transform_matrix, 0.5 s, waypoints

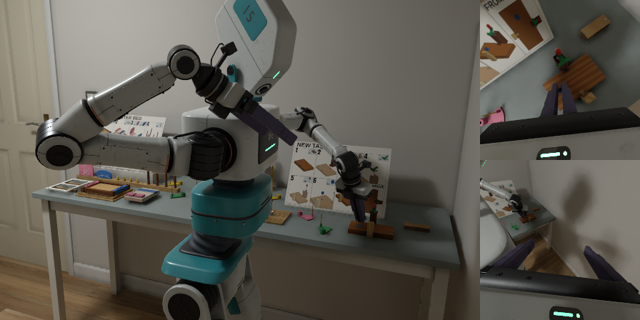R 217 -214 1270, 61 52 -60, 66 -75 3, 128. L 386 447 852, 21 37 -91, 86 -50 -1, 10. Base. Camera 454 -1123 1435, -32 92 -24, 94 33 1
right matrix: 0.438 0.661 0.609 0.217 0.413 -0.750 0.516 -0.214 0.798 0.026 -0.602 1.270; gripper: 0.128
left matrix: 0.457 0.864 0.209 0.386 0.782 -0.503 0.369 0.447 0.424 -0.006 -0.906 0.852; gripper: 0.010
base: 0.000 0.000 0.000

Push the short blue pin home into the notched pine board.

right matrix: 0.438 0.661 0.609 0.217 0.414 -0.750 0.516 -0.214 0.798 0.026 -0.602 1.269
left matrix: 0.485 0.865 0.131 0.388 0.835 -0.502 0.224 0.448 0.259 0.001 -0.966 0.849; gripper: 0.000
